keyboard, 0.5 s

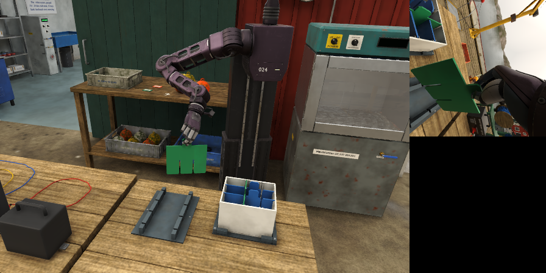R -56 471 943, -48 86 -18, 21 -8 -97, 0, tips 12 36 104, 20 46 105, 5 46 105, -8 33 51, -17 32 46. Base. Camera 1570, 2 43 90, 100 -4 0

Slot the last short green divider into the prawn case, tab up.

> d13 r10 s16 q4
